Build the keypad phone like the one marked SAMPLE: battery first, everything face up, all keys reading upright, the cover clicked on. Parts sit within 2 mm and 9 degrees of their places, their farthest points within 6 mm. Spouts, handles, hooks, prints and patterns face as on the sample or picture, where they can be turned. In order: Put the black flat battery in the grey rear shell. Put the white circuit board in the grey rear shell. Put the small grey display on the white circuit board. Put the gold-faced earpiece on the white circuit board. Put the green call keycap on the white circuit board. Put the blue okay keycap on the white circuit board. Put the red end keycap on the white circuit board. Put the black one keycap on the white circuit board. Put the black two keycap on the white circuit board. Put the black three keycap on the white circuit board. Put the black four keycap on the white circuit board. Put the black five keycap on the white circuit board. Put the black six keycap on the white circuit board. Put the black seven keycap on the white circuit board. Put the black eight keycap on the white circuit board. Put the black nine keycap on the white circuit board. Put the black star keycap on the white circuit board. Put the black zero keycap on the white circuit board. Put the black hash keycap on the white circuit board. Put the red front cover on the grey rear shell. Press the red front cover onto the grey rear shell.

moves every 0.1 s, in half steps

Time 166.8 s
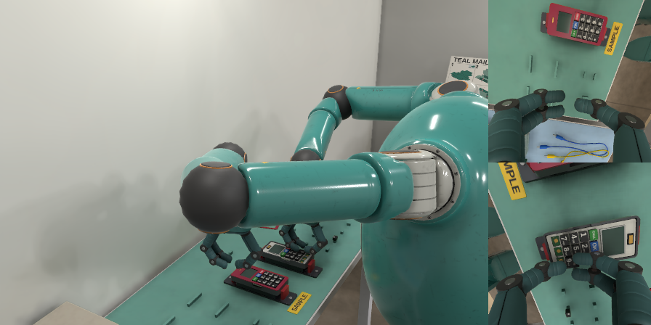C523 R530683530500600500423500564008t500486630i512513631m488510630e561607596 L486657477500600500592500461012t500515630i512486630m488486630e484581404

Ri500501500m500503501
Rm500502501
hold
R501496502
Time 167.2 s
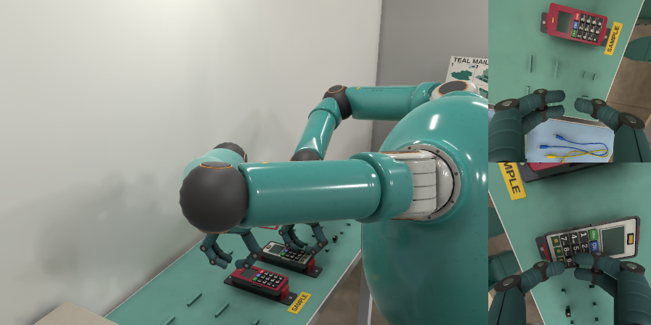C523 R530683530500600500423500564011t500485630i512514631m488513631e561607596 L486657477500600500592500461012t500515630i512486630m488486630e484581405

R511494512500498500500
R526492528500496500500
R548494549500492500500
R570498572500490500500
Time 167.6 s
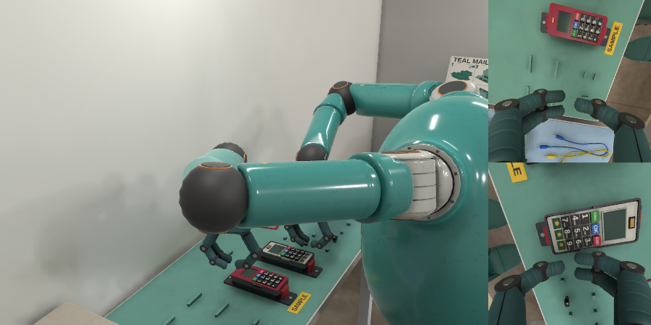C523 R535682536499600500421500561012t500485630i512514631m488514631e567605602 L486657477500600500592500461012t500515630i512486630m488486630e484581404

R581506584500488500500
R581516584500488500500
R565524566500490497500
R543532543500494497500
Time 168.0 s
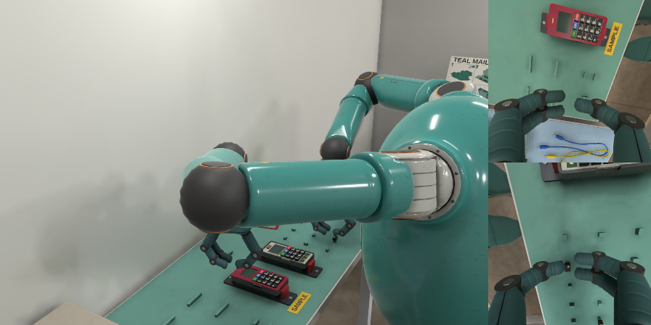C523 R552685553500600500416500555012t500485630i512514631m488514631e587603614 L486657477500600500592500461012t500515630i512486630m488486630e484581404

R520530523500496500500
R507520510
R501510502e496498498
Re493496498
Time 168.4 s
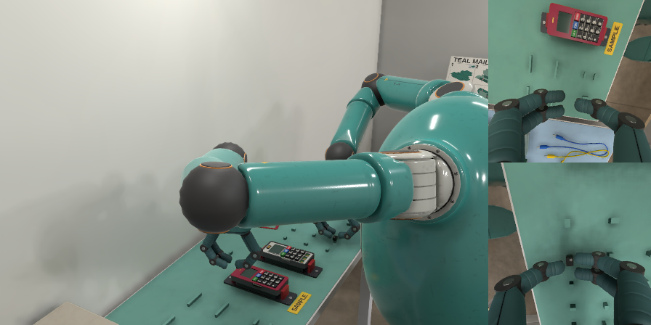C523 R555690556500600500415500553012t500485630i512514631m488514631e591604616 L486657477500600500592500461012t500515630i512486630m488486630e484581404

hold
R500500500
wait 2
Rt500506500i500494500m500495500
hold
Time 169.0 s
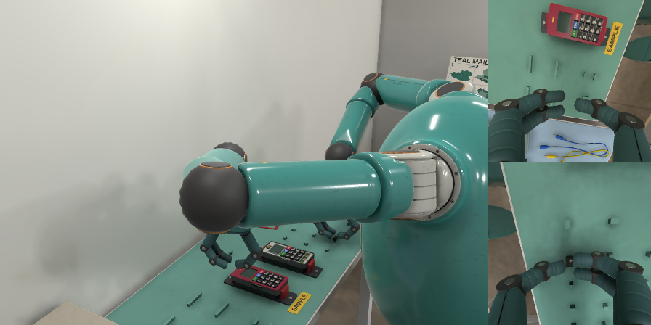C523 R555690556500600500415500553006t500488630i512512631m488512631e591604616 L486657477500600500592500461012t500515630i512486630m488486630e484581405

Ri500494500m500495500
Rt500499500i500499499m500495500
Rm500495500
Rt500502498i500497498m500500499
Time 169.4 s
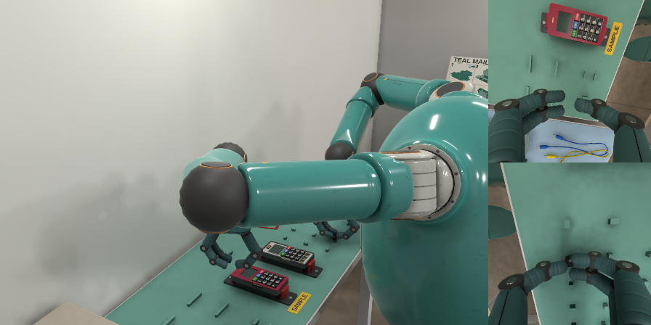C523 R555690556500600500415500553002t500488630i512510631m488506631e591604616 L486657477500600500592500461012t500515630i512486630m488486630e484581405

R500496500i500497499m500501499
R500488500
R494470492
R484452479500502500500
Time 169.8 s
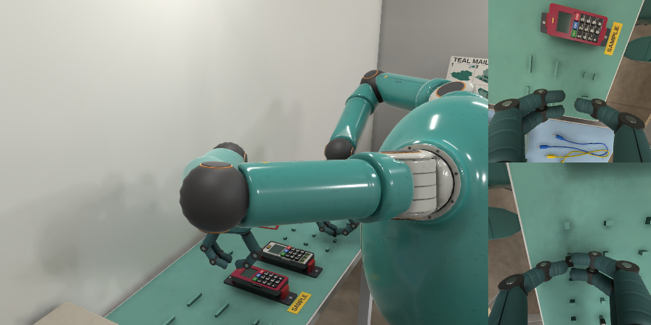C523 R554685555500600500415500553003t500489630i512510631m488507630e590602616 L486657477500600500592500461012t500515630i512486630m488486630e484581405

R466448455502504499500i500496498
R447462430502506499500
R431480409500506500500
R420492398500508500500
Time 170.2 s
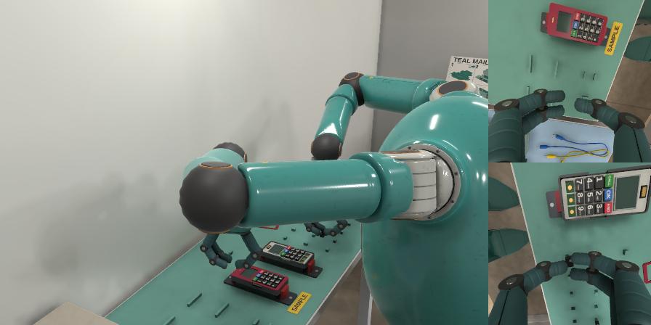C523 R541678538500600500418500557003t500489630i512510631m488507630e574601607 L486657477500600500592500461012t500515630i512486630m488486630e484581405

R422502401500508500500e399516416
R436512416500506500500
R455518441498504501500
R476522468498504501500
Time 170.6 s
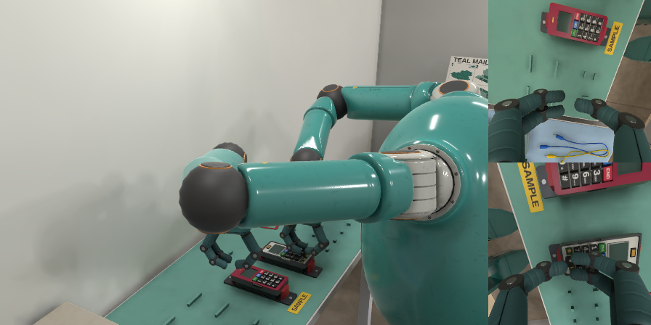C523 R529680523500600500420500560003t500489630i512510631m488507630e556605591 L486657477500600500592500461012t500515630i512486630m488486630e484581405

R490518487
R498510497
hold
hold
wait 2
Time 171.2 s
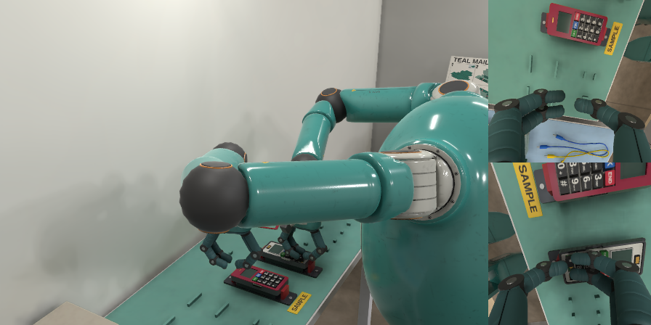C523 R528683521500600500421500561003t500489630i512510631m488507630e555607589 L486657477500600500592500461012t500515630i512486630m488486630e484581405

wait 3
R500502500
R500504500500502500500
R500504500
R500504500
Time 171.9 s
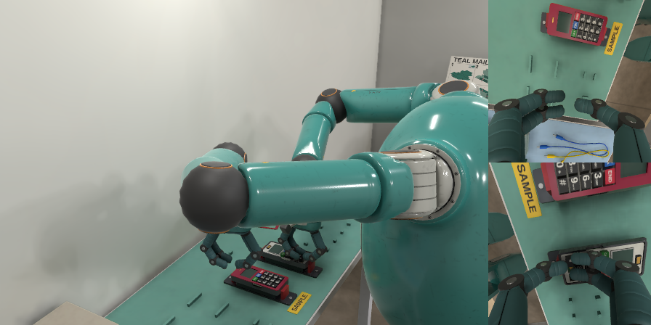C523 R528683521500600500421500562003t500489630i512510631m488507630e555608589 L486657477500600500592500461012t500515630i512486630m488486630e484581405

hold
hold
hold
hold
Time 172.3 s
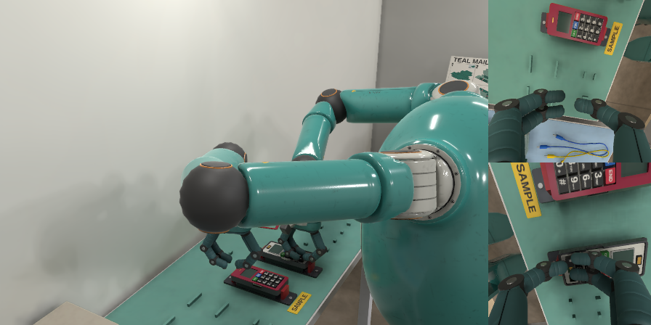C523 R528683521500600500421500562003t500489630i512510631m488507630e555608589 L486657477500600500592500461012t500515630i512486630m488486630e484581405

hold
hold
hold
hold
hold
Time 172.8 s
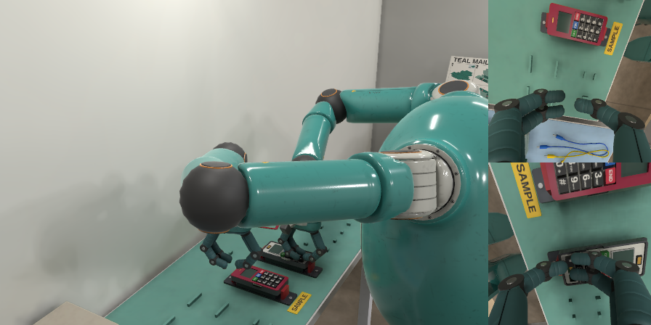C523 R528683521500600500421500562003t500489630i512510631m488507630e555608589 L486657477500600500592500461012t500515630i512486630m488486630e484581405

Rt500501500i500497498
Ri500499499
Rt500499500i500501500m500501500
Rt500498499i500503500m500502500
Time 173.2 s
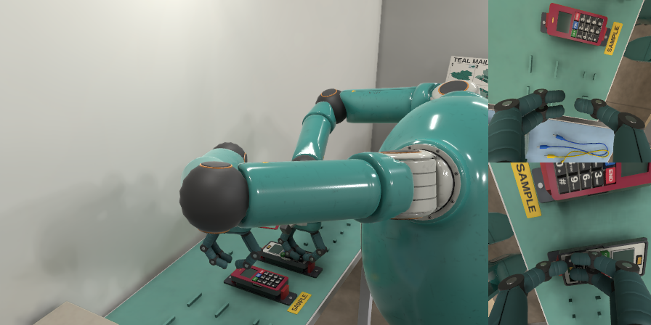C523 R528684521500600500421500562003t500488630i512510631m488508630e555608589 L486657477500600500592500461012t500515630i512486630m488486630e484581405

Rt500496499i500504500m500504500
Rt500497500i500504500m500504500
hold
hold
hold
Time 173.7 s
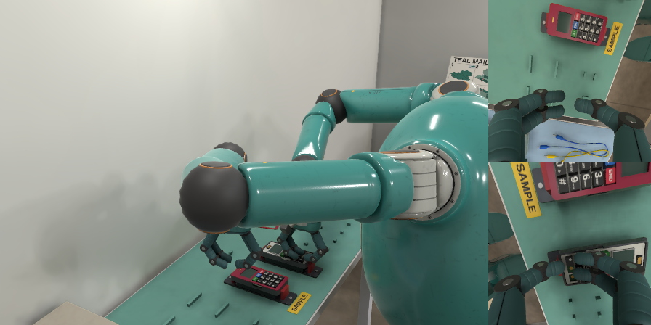C523 R528684521500600500421500562011t500485630i512514631m488512630e555608589 L486657477500600500592500461012t500515630i512486630m488486630e484581405

R500496500
R501490504
R509486521m500502500
R517486539500498500500
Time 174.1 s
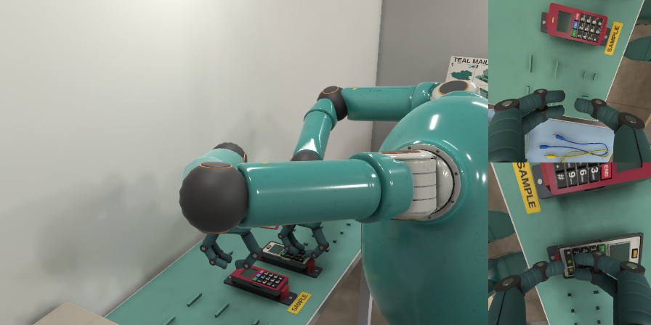C523 R529681524500600500421500562011t500485630i512514631m488513630e556606591 L486657477500600500592500461012t500515630i512486630m488486630e484581405

R531490570500496500500
R543496596500496500500
R552500611500496500500
R555500619500496500500m500500501
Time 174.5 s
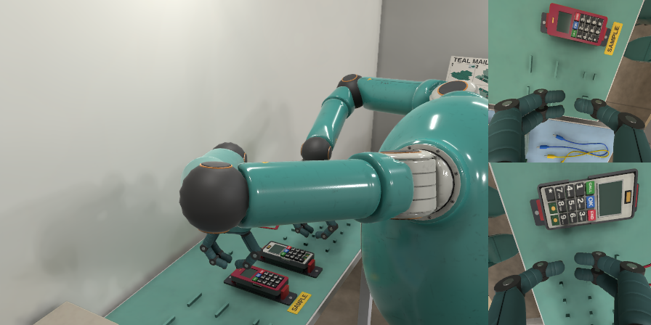C523 R539680545500600500419500559012t500485630i512514631m488514630e572602606 L486657477500600500592500461012t500515630i512486630m488486630e484581404

R554500620500494500500
R555500622e622462555
R554500620502496499500e622458541
R555500622500494500500e622460528
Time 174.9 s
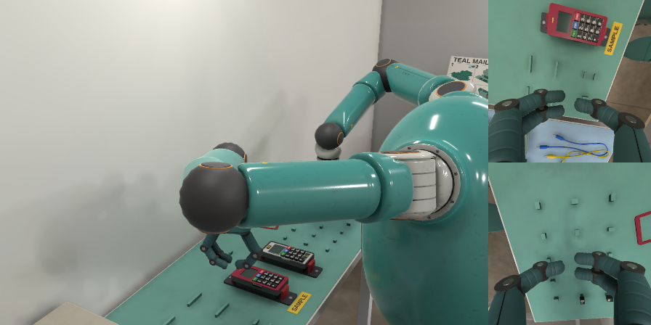C523 R551680572500600500417500556012t500485630i512514631m488514631e599595618 L486657477500600500592500461012t500515630i512486630m488486630e484582404

R552506618e615466516
R550516612502496499500e598476506
R538524589503496500500e566486500
R528538567
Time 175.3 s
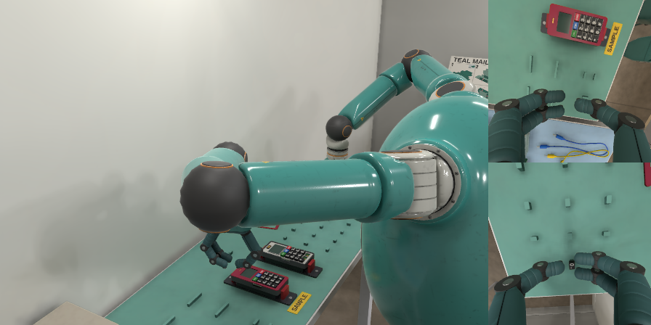C523 R560683592500600500416500554012t500485630i512514631m488514631e620589620 L486657477500600500592500461012t500515630i512486630m488486630e484581404

R515538536500498500500
R504526515
R502516503
hold
